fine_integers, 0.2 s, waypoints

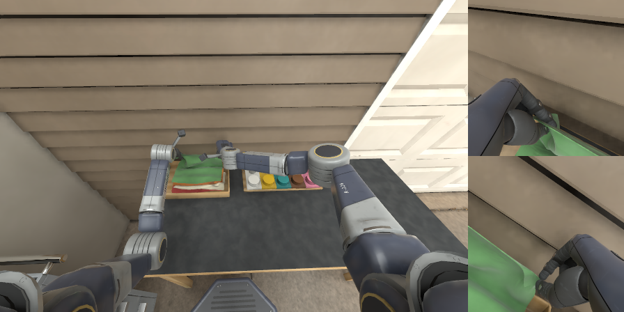R 677 52 104, 33 17 -93, 93 9 35, 0, tips 16 40 123, 16 55 125, 7 45 63, -10 43 56, -22 42 51. L 678 240 97, 34 -34 -88, -68 -74 3, 0, tips 6 -47 123, 20 -43 123, 6 -45 63, -10 -43 56, -22 -42 51. Base. Camera 116 -2 672, 69 -3 -72, -4 -100 0
67664,5161,10401,19612,22205,5325,0,1591,3987,12349,1648,5505,12463,672,4468,6277,-970,4288,5590,-2189,4186,5112,67808,24048,9653,26669,-10267,6673,0,616,-4739,12251,1982,-4325,12279,614,-4485,6273,-979,-4265,5558,-2205,-4167,5108,0,0,0

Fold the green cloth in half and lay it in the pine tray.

64168,5168,8725,19430,21867,5755,23,1699,5585,11668,1909,3834,11780,668,4477,6280,-979,4310,5574,-2132,4116,5134,64716,24123,8269,26606,-10379,7397,59,1623,-5858,11926,2017,-3364,11805,616,-4454,6298,-996,-4210,5580,-2144,-4092,5138,1,6,2
